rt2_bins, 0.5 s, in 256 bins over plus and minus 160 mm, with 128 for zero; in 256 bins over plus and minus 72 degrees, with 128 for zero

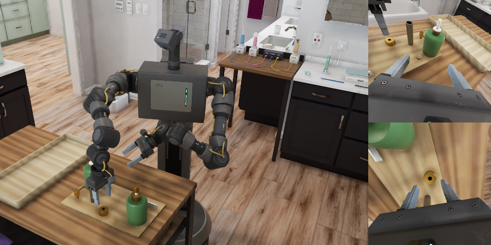R 686 -207 97, 2 2 -100, 89 -45 1, 56. L 446 -160 137, 39 -77 -50, -89 -45 0, 97. Base. Camera 1793 206 1078, -88 -7 -48, -10 99 4

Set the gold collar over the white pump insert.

0 128 128 124 127 129 130 126 128 128 128 128 128 128 31 128 128 128
